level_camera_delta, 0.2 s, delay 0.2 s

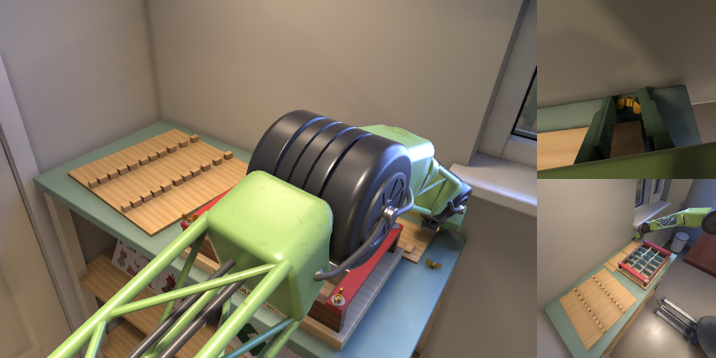R 411 626 773, 34 77 54, 85 0 -53, 31. Base. Camera 632, 1 55 84, 100 -3 0

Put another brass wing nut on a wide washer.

R500500500500500500490 B500500500
